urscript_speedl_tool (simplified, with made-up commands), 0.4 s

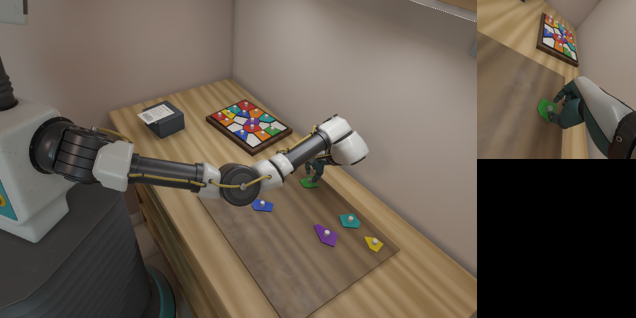R 267 723 717, 0 100 0, -32 0 95, 12, tips 15 28 125, 15 66 126, 6 44 74, -10 40 66, -21 39 60. Base. Camera 772, 3 68 73, 100 -4 0

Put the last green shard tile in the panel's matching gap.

speedl(in_tool([0.003, 0.002, -0.002, 0.00, 0.00, 0.00]), a=5)
rq_move(222)
set_thumb([0.000, 0.000, 0.000])
set_index([0.000, 0.000, 0.000])
set_middle([0.000, 0.000, 0.000])
set_ring([0.000, 0.000, 0.000])
set_little([0.000, 0.000, 0.000])
set_base([0.000, 0.000, 0.000])
